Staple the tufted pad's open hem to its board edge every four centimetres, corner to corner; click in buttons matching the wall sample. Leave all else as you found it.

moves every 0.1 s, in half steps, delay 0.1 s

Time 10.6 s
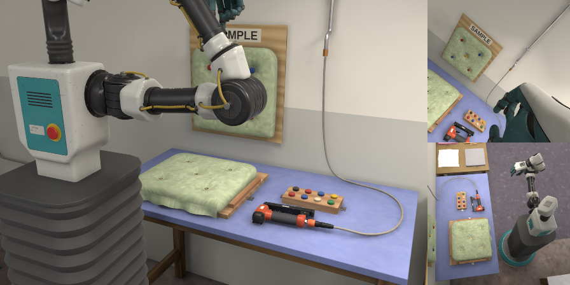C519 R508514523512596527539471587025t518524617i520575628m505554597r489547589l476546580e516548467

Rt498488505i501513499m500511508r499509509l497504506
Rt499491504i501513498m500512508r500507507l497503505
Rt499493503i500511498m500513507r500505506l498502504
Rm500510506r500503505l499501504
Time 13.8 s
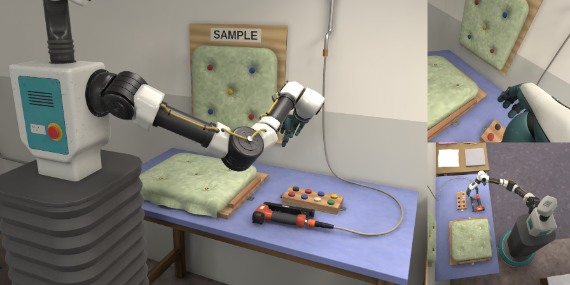C519 R566624597473594521516483597074t515505624i521597625m504592625r488577622l471580609e517596509

R483660462488502496500
R480636460490502497500
R479608464491502498500
R482580471491502498500
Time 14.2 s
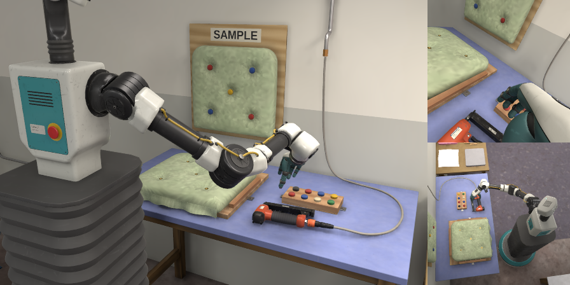C519 R563656589475596514517490598074t515505624i521597625m504592625r488577622l471580609e511606507

R486552479
R491524488
hold
hold
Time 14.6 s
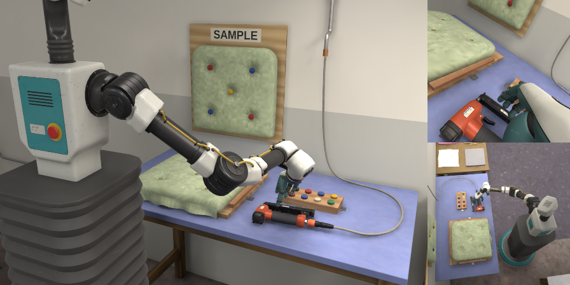C519 R561666585475596511518493598074t515505624i521597625m504592625r488577622l471580609e509608506

hold
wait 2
R496492499
hold
R496494499
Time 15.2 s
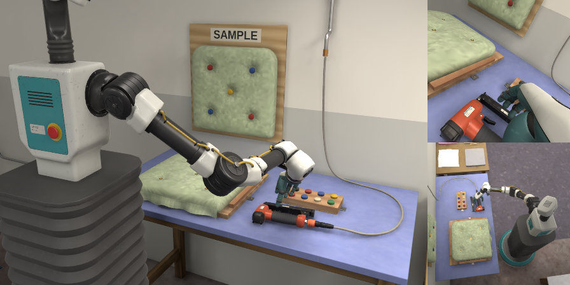C519 R561666585475596511518493598074t515505624i521597625m504592625r488577622l471580609e509608506

hold
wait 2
R497508500
R497522500
R497548500498500499500
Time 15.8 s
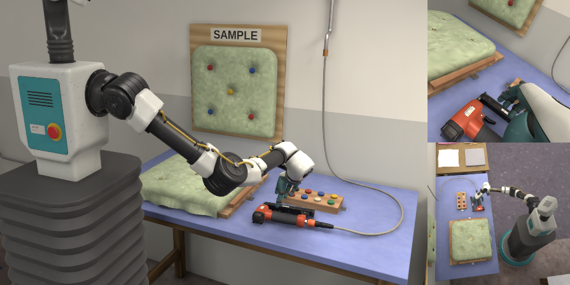C519 R561668585475596511518493598074t515505624i521597625m504592625r488577622l471580609e509609507

R497564500
R497566500
R497554500
R498540499
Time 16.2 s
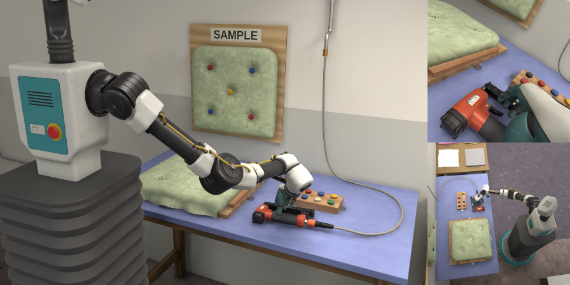C519 R561681585475596511518494598074t515505624i521597625m504592625r488577622l471580609e506611515

R496528499
R496512499
R496502499
hold
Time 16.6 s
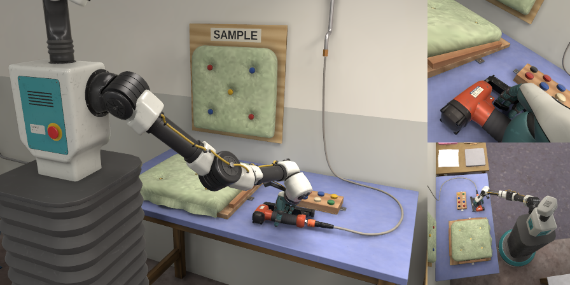C519 R561686585476596510518494598074t515505624i521597625m504592625r488577622l471580609e506611519

hold
Rt500509500i500494500m500493500r500493500l499492500
Rt500520500m500488500r498491502l497485501
Rr498491502l497486500
Rt500512500m500484498r499490501l499488500
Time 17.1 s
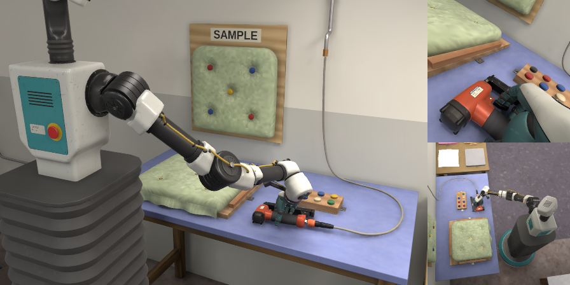C519 R561686586476596510518494598057t515518625i521592625m504588626r486570624l468567610e506611519

Rt500512499i500499500m500482497r501488499l502489499
Rt500519498i501498500r502488498
Rt500524496i500499500r501492498
Rt501529494r501493498l502497500
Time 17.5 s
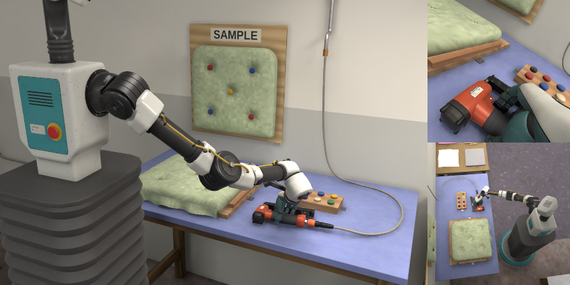C519 R561686585476596510518494598052t515520625i521590625m503583626r487559623l469558610e506611519

Rt500529493r501491497l504496499
Rt500529493l504493498
hold
hold
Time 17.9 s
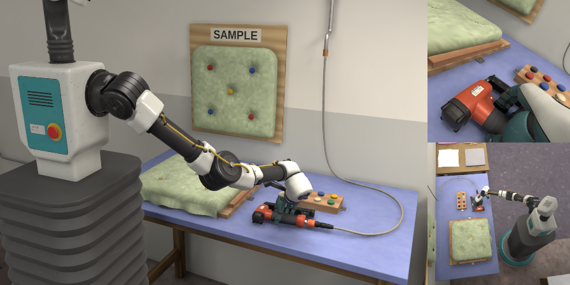C519 R561686585475596510517494598051t516521626i521591625m503583626r487559623l470557610e506611519

Rt503523479i496470502m503459460r504475464l511479474
Rt505524457i499445494m504462438r503483440l509480450
R497492500500502500500t504523448m504468439r502489441l504489447
Rt498515457m502491459r500503463l496501466
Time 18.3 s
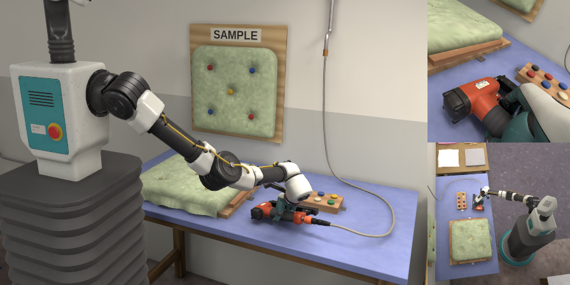C519 R561687585475596510518494598003t525537600i521562628m506548586r490540580l478538572e506611519

R497484500t496503475i499475492m501495473r500502480l497504482
R498480499t494501477i499474491m501493476r500501482l499500483
R498474499t494501477i498475491r500500481l502499484
R498474499i501477492r501500481l503499484
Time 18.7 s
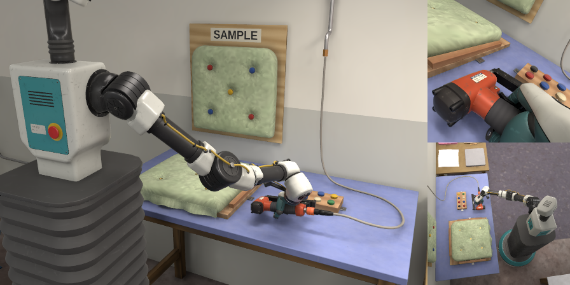C519 R561685585475596510518494598000t525540594i515559627m505550582r489543577l473542565e506611518

R498476499t494501478m501493477r501499480l503499484
R496478499t495501478
Rt495501478i503480493m501493477r501499479l504499483
Rt494502477r501498478
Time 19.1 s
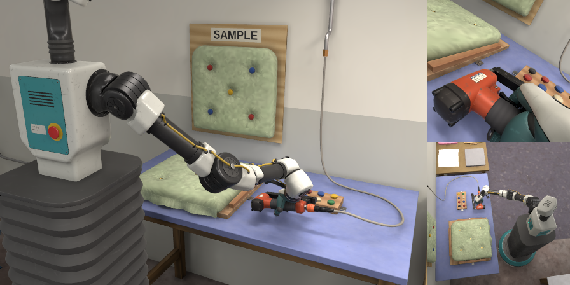C519 R561683585475596510518494598000t525540593i516556626m506551582r489543576l473542565e506612516

Rt493502477
Rl505498484
Rt495502477
Rt493504487i499497499m501493479r501499476l506498485
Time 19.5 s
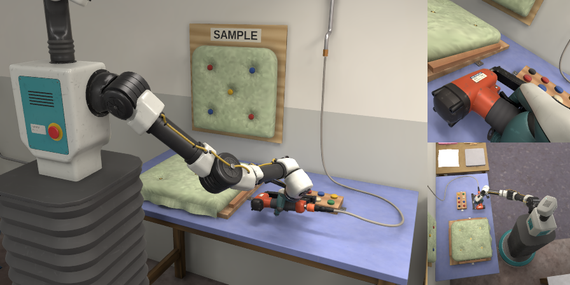C519 R561683585475596510518494598000t524541593i516557627m505551582r489543577l474545555e506611516

Ri498514502l505496495
Ri497519502
Rt493504486i498519501
Ri499519499m501493479l505495497
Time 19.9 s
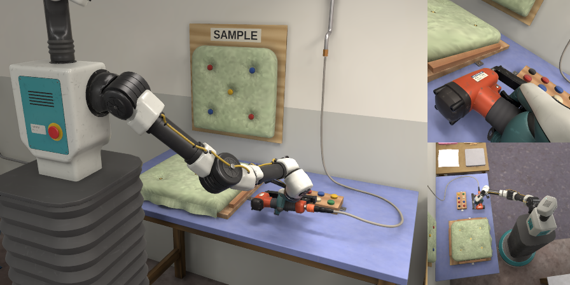C519 R561683585475596510518494598010t524541593i513579629m505552582r489544576l474545554e506611516

Ri500516498
Rt494505485i501515498
Ri501516496
Ri500515495l505495498
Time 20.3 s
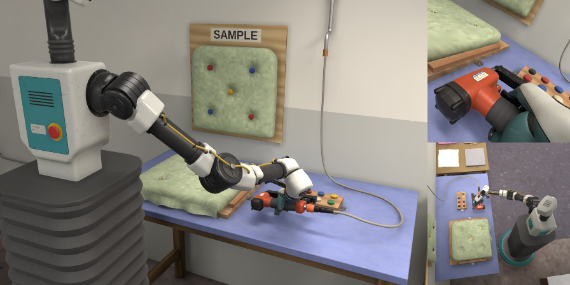C519 R561683585475596510518494598020t524541593i513599625m505552581r489544576l474545554e506611516

Ri498515494m501493479
hold
Rt493505487i498514492
Ri498514491
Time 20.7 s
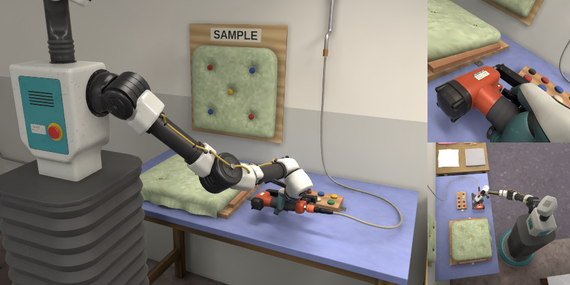C519 R561683585475596510518494598028t525541592i511615619m505553581r489544576l474545553e506611516

Ri498513491
R498482496i499509494
R498472496i499506496
R491470478495504494500i500503498
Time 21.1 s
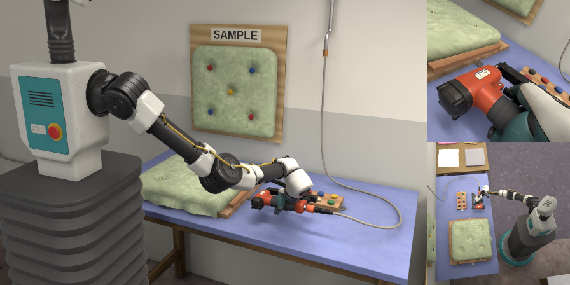C519 R561681585475596510518494598033t524541591i510624613m505554579r489545575l475545552e506611515

R482478451490508487500
R471488426484512481500
R465486414482514477500i501494504
R460488407481516476500i502490506
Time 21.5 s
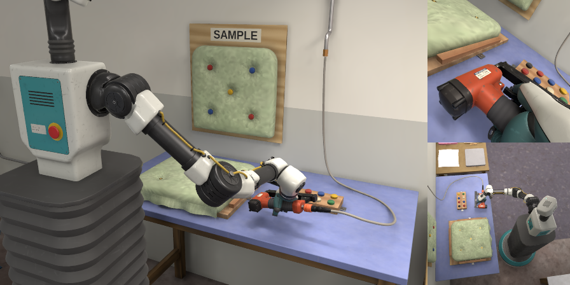C519 R557680572486599502525502597032t524541591i510624614m505554579r489545575l475545552e504611492

R457492408481516476500
R457498408479516474500i502491505
R457500408479516474500i501493504
R462500411480514477500i500493503
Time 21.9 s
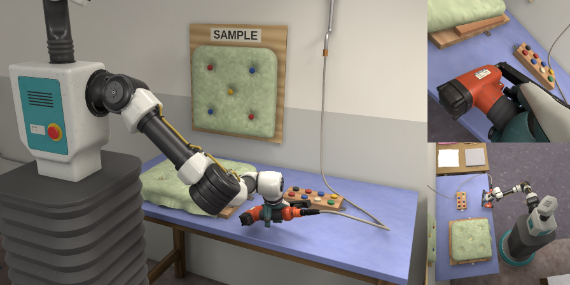C519 R549680552504599488537510592027t524541591i512614620m505554579r489545575l475545552e501601470

R466498422483514480500
R476496442486510485500i498511493
R483496462491508488500i497513493
R492494481495504494500
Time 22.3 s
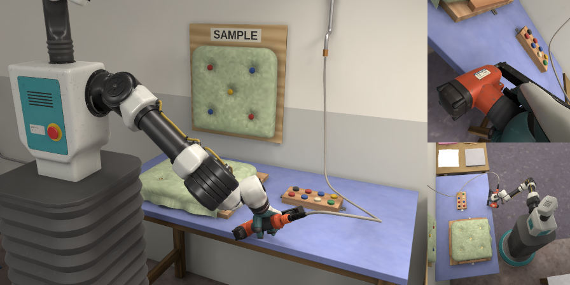C519 R544681538514597478545514588029t525541591i511617618m505554579r489545575l475545552e500594461

R495494494i499512491
Ri500511492
Ri500508494
hold
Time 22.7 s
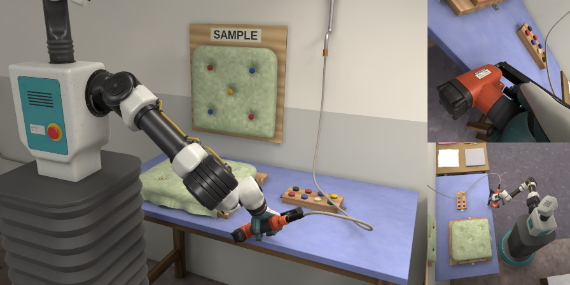C519 R544681537515596476546515588034t525541591i510626612m505554579r489545575l475545552e500593461

Ri501492506
Ri502490507
R498494503i503490507
R499496504i502490505
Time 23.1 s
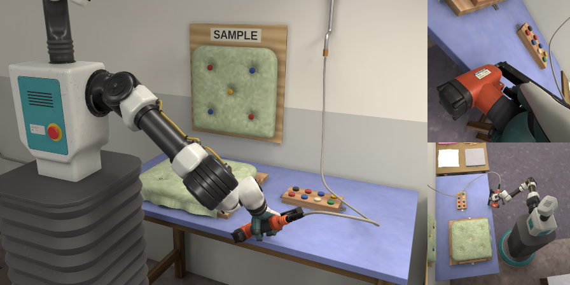C519 R544682537514596476546515588030t524541591i511618617m505554579r489545575l475545552e500593461

Ri501493504
Ri499498501
hold
hold
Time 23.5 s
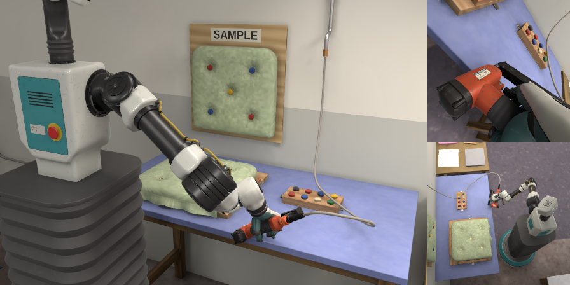C519 R544682537514596476546515588028t524541591i512614620m505554579r489545575l475545552e499594461

B499502501
B497509505
B493519510
B488529515
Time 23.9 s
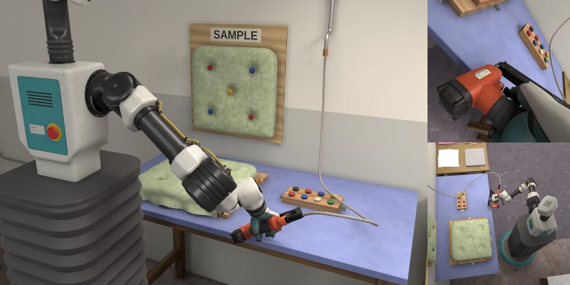C519 R541683539514596477545515588028t524541591i511615619m505554579r489545575l475545552e496594462

R489488504 B484537520
B482544524
B480549526
B479551528
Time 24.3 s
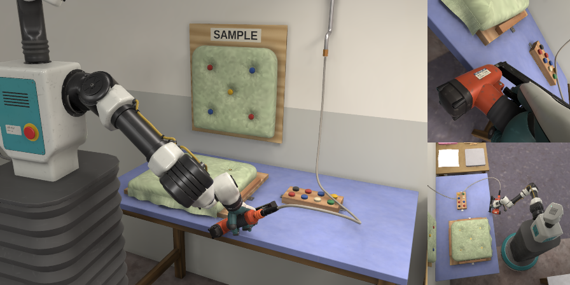C519 R519682549516596478539515591028t524541591i511615619m505554579r489545575l475545552e480595469

R500494500 B479551528
B480549527
B481545524
B484538521
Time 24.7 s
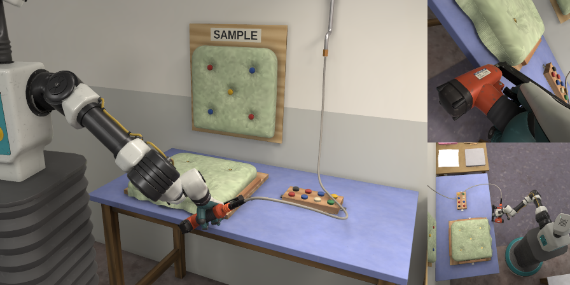C519 R494682558518596479531515594028t524541591i511615619m505554579r489545575l475545552e462595476

B488530516
B492520511
B496510505
hold
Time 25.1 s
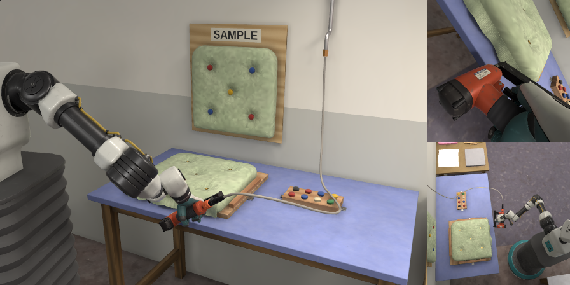C519 R483682561519596480528515595028t524541591i511615619m505554579r489545574l475545552e454595478

hold
hold
hold
hold
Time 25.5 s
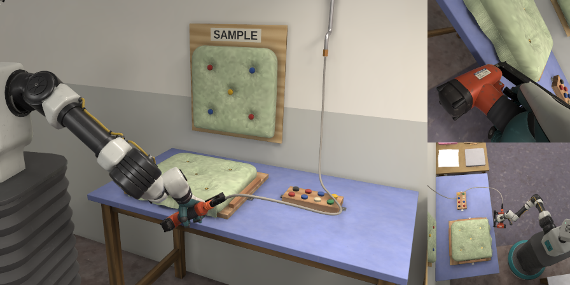C519 R484683561519596479528515595028t524541591i511615619m505554579r489545574l475545552e454595478

R494490501
hold
hold
hold
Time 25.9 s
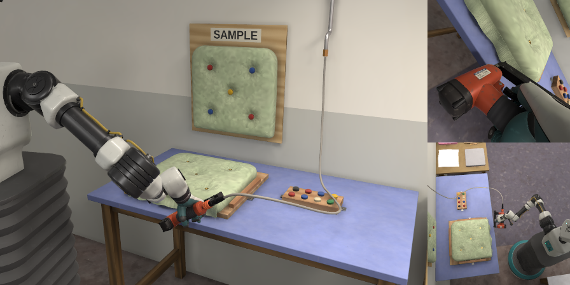C519 R484682561519596480528515595028t524541591i511615619m505554579r489545574l475545552e454594478

hold
hold
hold
R504492501
R518492499498502499500
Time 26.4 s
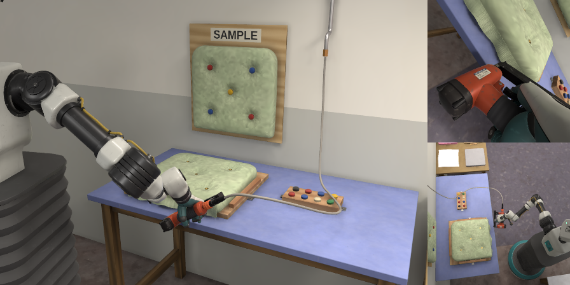C519 R484682561519596480528515595028t524541591i511615619m505554579r489545574l475545552e454594478

R539492494494502498500
R557490490492502497500
R566490489491502496500
R563488490491504496500
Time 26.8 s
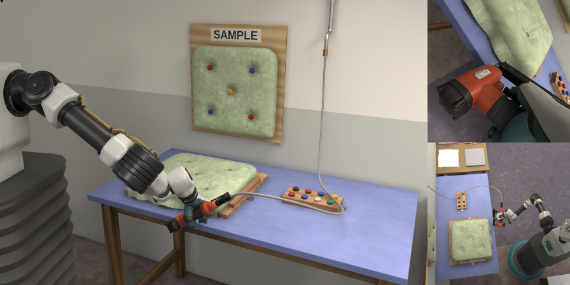C519 R493682559520595475529518594028t524541591i511615619m505554579r489545574l475545552e458591482

R546488492
R528488496497502498500
R511492498
hold
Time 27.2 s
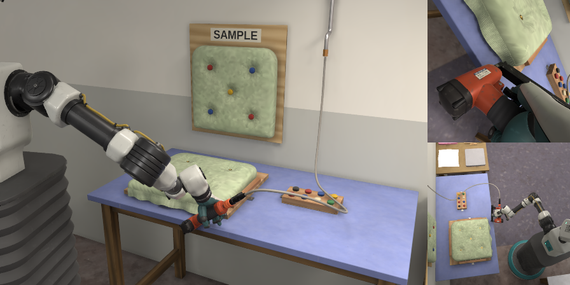C519 R502681557521593471531522592028t524541591i511615619m505554579r489545574l475545552e460590484

R497492500
hold
hold
hold
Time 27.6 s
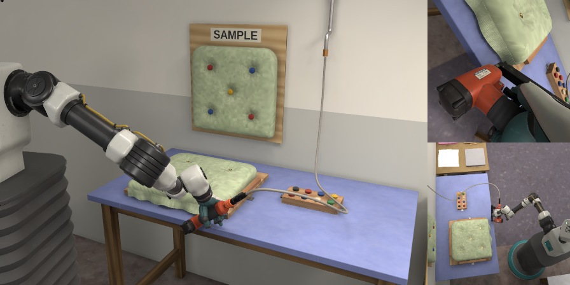C519 R503682557521593470531522592028t524541591i511615619m505554579r489545575l475545552e460590484

hold
R498490503
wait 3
R504488511502498501500
R512484521503498502500
R519482532503500502500
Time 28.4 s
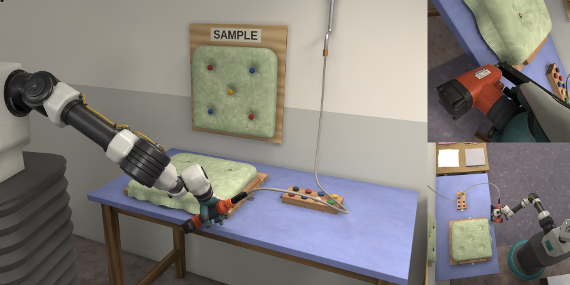C519 R504681559521593471530522593028t524541591i511615619m505554579r489545575l475545552e460591485

R521484536503502500500
R519484534503504500500
R516482529
R511482526
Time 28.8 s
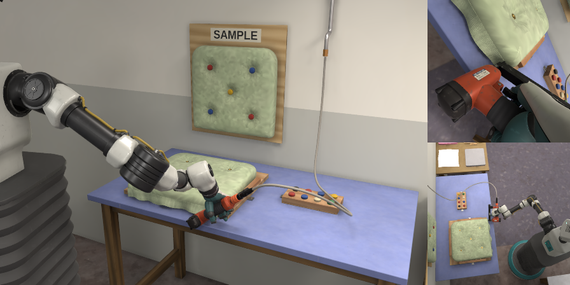C519 R508680562520594471530522593028t524541591i511615619m505554579r489545575l475546552e458596489

hold
R503486522
hold
hold
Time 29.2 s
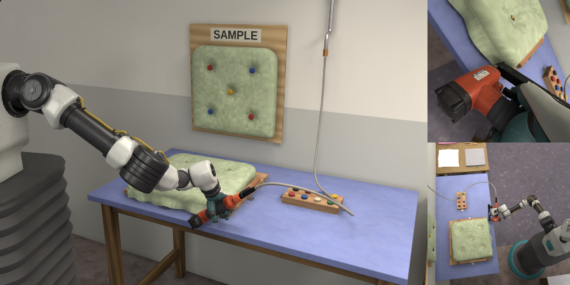C519 R509679563521594472529521593029t524541591i511615619m505554579r489545575l475546552e459596489

Ri499509494
Ri498513491
Ri498513491
Ri499512491
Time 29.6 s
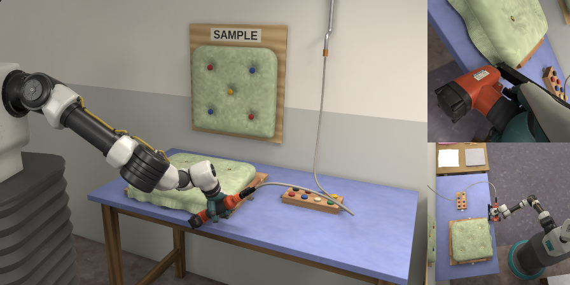C519 R509679563521594473529521593033t524541591i510623614m505554579r489545575l475546552e459596489

R497488518i499506495
R490488510i500503498
R482492494
R474494481498504499500i502495503
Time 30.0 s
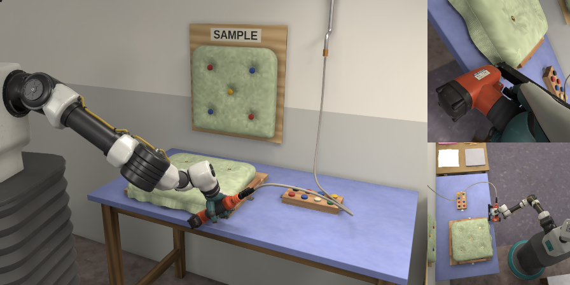C519 R507680562521594473530520593033t524541591i509624613m505554579r489545575l475546552e460593488

R473496472i503491506
R479496474i503492505
R488494483i502493504
R494492495502500501500i500493504
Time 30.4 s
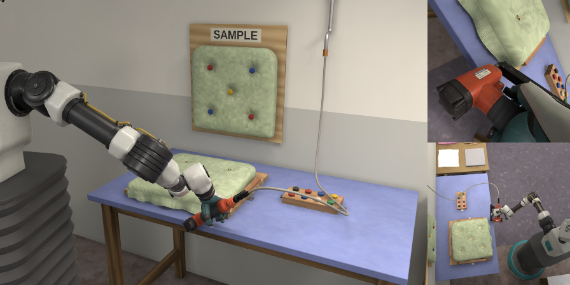C519 R504680558521594471531521593029t524541591i512616618m505554579r489545575l475546552e461588485

Ri499492504
hold
Ri498510494
R500492503i498515491
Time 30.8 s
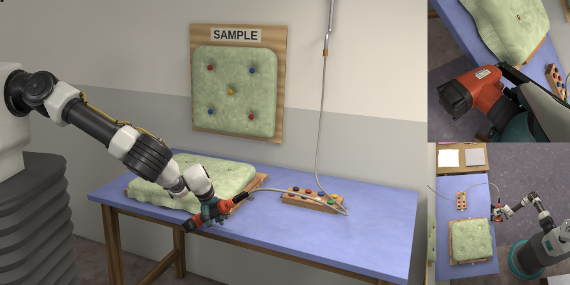C519 R504681557521594472530521593028t524541591i511613620m505554579r489545575l475546552e461587484

R510494507500498500500i498514491
R522496514502496501500i499511492
R528494529i499504497
R528488539i500498501
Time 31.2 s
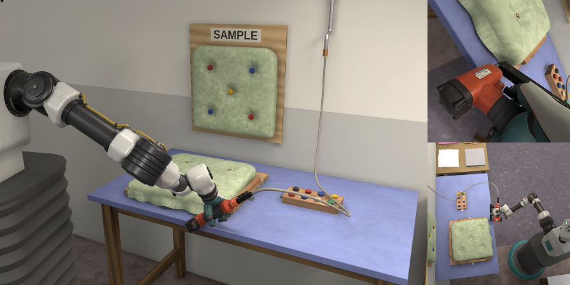C519 R508681560520594472529522593034t524541591i509626612m505555579r489545575l475545552e460593487

R520482540
R515480534501502498500i500496503
R512480531i499493504
Ri498492504
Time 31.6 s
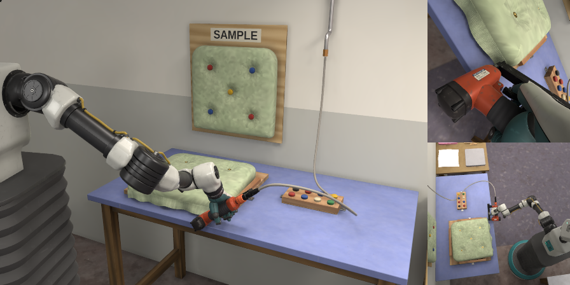C519 R511681562521593471526523594031t524541591i511619617m505554579r489545575l475546552e458598491

R505484526
hold
Ri500501500
R504488525t495503492i500495502m501490486r501496481l504492504
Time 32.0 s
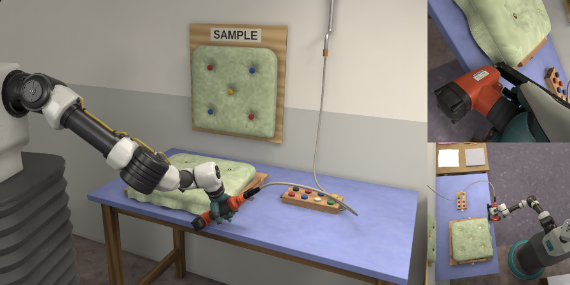C519 R511681562521594472525522594028t524541592i510614619m505554579r489545575l475546552e459597491

R506486529t498504490i506444508m501490495r501496493l503492509
R507480530t496504489i510416497m501489495r501495492l504491509
R510480527t496505486m501489493r501496490l504491510
R508484523t495506485i506459487m501489492r501496488l504492508
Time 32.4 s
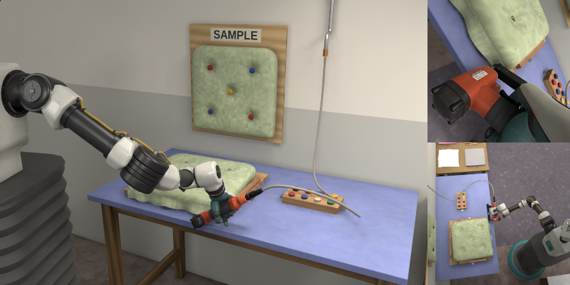C519 R512680564522594473524521595000t526539593i516559627m506548583r490543578l475546559e459597492

Rt494506483m501491491r501496487l504490506
Rm501492489r500496485
Rt495506482r500496484l504489505
Rt495506481m501493487r500496482l504489503
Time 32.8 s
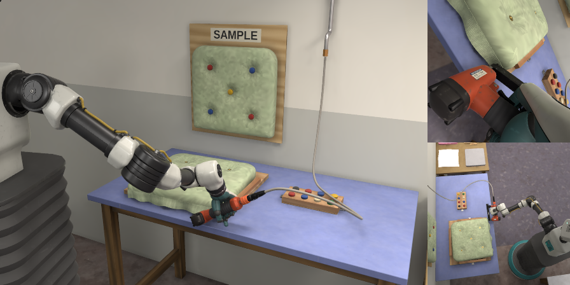C519 R512679564521594473525521595000t525539592i516555627m506545584r490543578l475546561e459597492

Rt495507480m501493486r500497481l504488503
Rt494508484i503480493m501494485r500498477l505488502
Rt493509487i498509501
Ri496518502
R503488520i494519501
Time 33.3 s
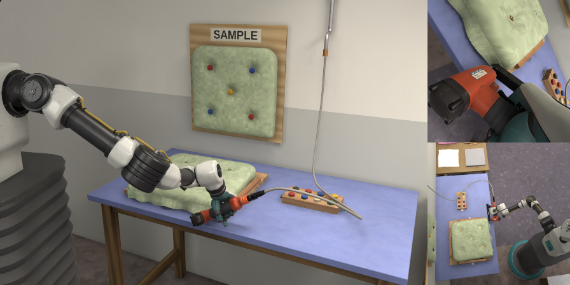C519 R512679564521594473524521595000t525539592i517560628m506545584r489543579l475545561e459597492

Ri497519500
Ri503517499
Ri507515499
Ri508515498
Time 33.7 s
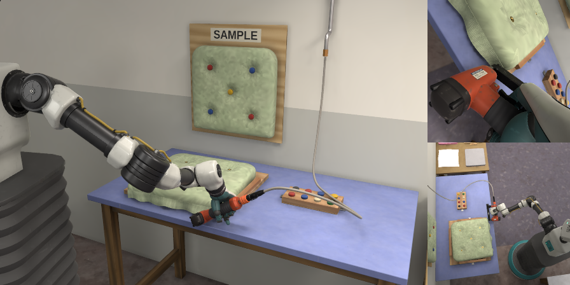C519 R512679564521594474524521595012t526539593i514587628m506545584r489543579l475545561e459597492

Ri509515497
Ri504514496
Ri497514495
hold
